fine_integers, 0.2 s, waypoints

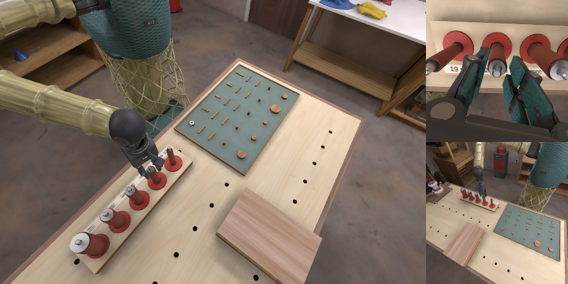R 740 -349 1057, 0 0 -100, 1 -100 0, 32. Base. Camera 1072 -382 1697, -37 35 -86, 63 78 4
74043,-34912,105747,-31403,-107,-35,3151,0,0,0

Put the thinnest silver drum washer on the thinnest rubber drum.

74003,-34914,106995,-31417,-104,-43,3149,1,3,-2
